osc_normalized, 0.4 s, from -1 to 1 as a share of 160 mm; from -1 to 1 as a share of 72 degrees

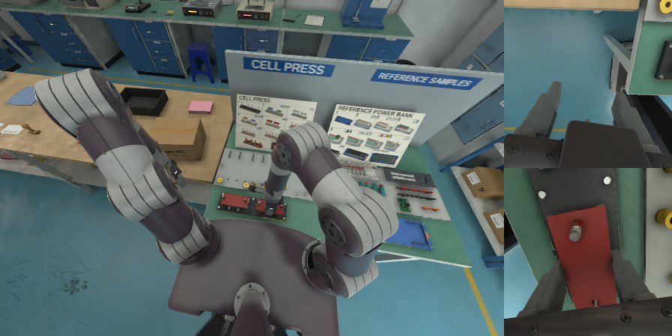R 283 -28 870, 0 -1 -100, 100 -1 0, 56. L 281 393 991, 1 0 -100, -16 -99 0, 67. Base. Camera 10 13 1640, 52 9 -85, 16 -99 0

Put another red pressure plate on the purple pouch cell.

[0.001, -0.001, -0.018, 0.000, 0.000, 0.000, -0.05, 0.000, 0.000, 0.000, 0.000, 0.000, 0.000, -0.42, 0.000, 0.000, 0.000]
